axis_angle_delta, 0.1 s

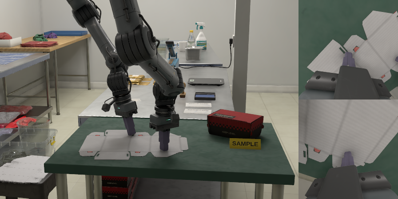R 283 -198 14, 0 2 -100, 100 -5 0, 0. L 281 12 16, 18 -15 -97, -5 -99 14, 0. Base. Camera -600 -1349 551, 56 79 -24, 81 -58 -1

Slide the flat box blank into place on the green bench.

right position: 2.0 2.7 -0.5; rotation: 0.96 -0.26 0.00 0.7; gripper: 0.0
left position: -3.3 1.8 -0.5; rotation: 0.70 0.70 -0.14 0.4
base: 0.0 0.0 0.0
